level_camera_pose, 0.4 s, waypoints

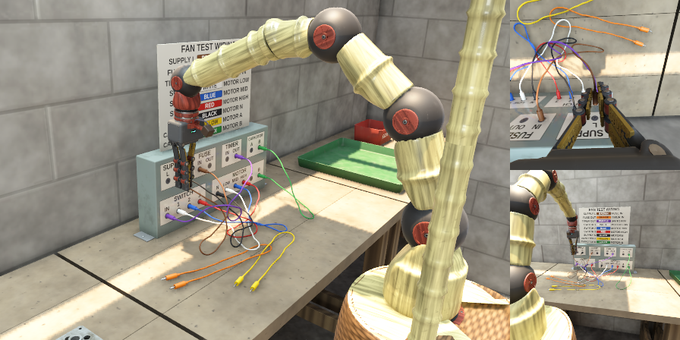R -170 492 1220, -2 100 2, -59 0 -80, 11. Base. Camera 681, 1 35 94, 100 -4 0
R457623555498600502441500420011 B500500500

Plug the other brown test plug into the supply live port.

R454624559497600502441500420000 B500500501
